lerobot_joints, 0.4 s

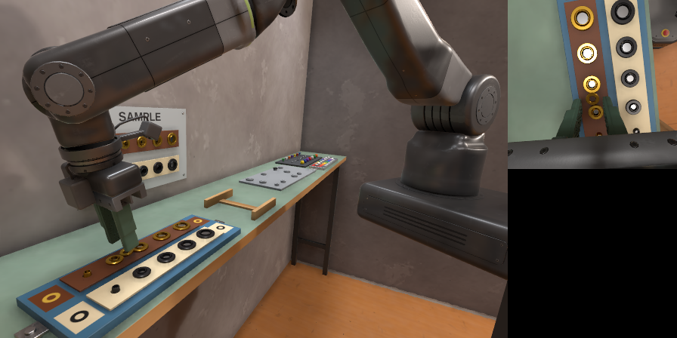R joints -86 69 50 -8 72 -29, 196 630 48, 11 -19 -97, -88 -47 -1, 28. Torso joints 494. Base. Camera -217 654 244, 83 -51 -22, -51 -86 5
{"j1.pos": -86.1, "j2.pos": 68.5, "j3.pos": 50.4, "j4.pos": -7.6, "j5.pos": 71.9, "j6.pos": -28.8, "grip.pos": 25, "t1.pos": 493.7, "forward.pos": 0.0, "left.pos": 0.0, "turn_left.pos": 0.0}

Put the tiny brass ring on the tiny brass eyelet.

{"j1.pos": -86.2, "j2.pos": 68.7, "j3.pos": 50.3, "j4.pos": -8.1, "j5.pos": 72.2, "j6.pos": -32.3, "grip.pos": 25, "t1.pos": 493.8, "forward.pos": 0.0, "left.pos": 0.1, "turn_left.pos": 0.0}
